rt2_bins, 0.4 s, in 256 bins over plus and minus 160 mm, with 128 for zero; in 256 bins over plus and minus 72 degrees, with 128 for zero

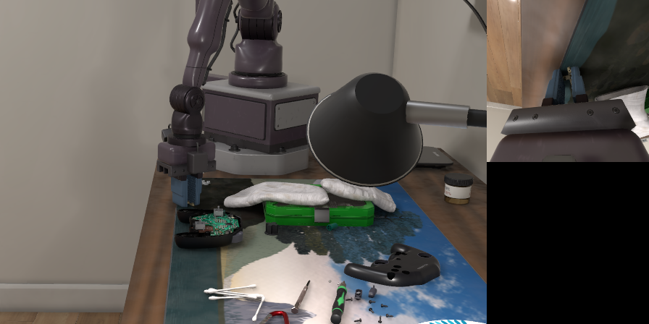R 341 131 12, 0 0 -100, -97 23 0, 15. Camera 1336 1158 437, -72 -65 -24, -67 74 3

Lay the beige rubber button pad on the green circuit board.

0 132 136 156 128 128 145 215
